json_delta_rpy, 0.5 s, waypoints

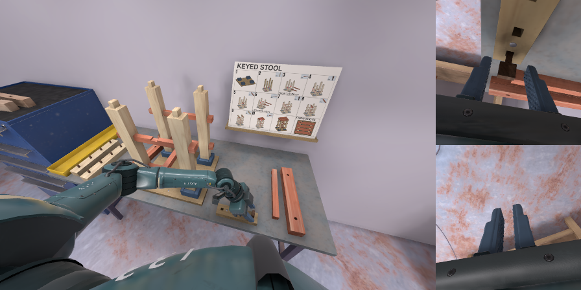R 199 -429 350, 0 -1 -100, 97 -23 0, 14. L 398 -38 56, 0 -55 -83, 100 1 0, 44. Base. Head 15 41. Camera 111 22 631, 73 20 -65, 26 -97 0

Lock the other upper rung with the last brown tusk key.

{"right": {"position": {"x": -0.3, "y": -0.1, "z": 0.3}}, "left": {"position": {"x": -0.9, "y": -0.3, "z": 0.1}, "rotation": {"roll": 0.1, "pitch": 0.0, "yaw": 0.0}, "grip": 0.00}, "base": {"forward": 0.2, "left": 0.3, "turn_left": 0.0}, "head": {"pan": -0.1, "tilt": 0.0}}
